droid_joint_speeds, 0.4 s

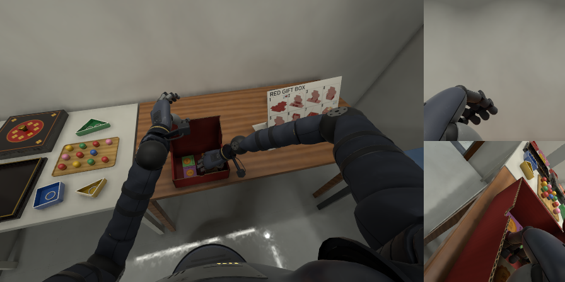R joints 74 29 -122 82 -56 16 105, 496 -63 797, 19 3 -98, -6 100 2, 76, tips 14 1 124, 20 91 125, 4 92 125, -13 93 122, -28 94 107. L joints 14 7 -30 122 -20 -52 64, 569 27 1114, 67 -50 -55, -74 -34 -58, 68, tips 15 -5 124, 21 -88 125, 4 -88 125, -13 -89 122, -27 -91 109. Torso joints 783. Base. Head -9 52. Camera 121 -11 1488, 62 -9 -78, -15 -99 0

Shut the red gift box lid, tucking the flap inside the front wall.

[0.00, 0.00, 0.00, -0.01, 0.00, 0.00, 0.00, 0.22, 0.000, 0.000, 0.000, 0.000, 0.000, 0.000, 0.000, 0.000, 0.000, 0.000, 0.000, 0.000, 0.000, 0.000, 0.000, 0.51, 0.14, -0.20, -0.30, 0.27, -0.55, 0.18, 0.29, 0.000, 0.000, 0.000, 0.000, 0.000, 0.000, 0.000, 0.000, 0.000, 0.000, 0.000, 0.000, 0.000, 0.000, 0.000, 0.002, 0.000, 0.000, 0.000, 0.00, 0.00]
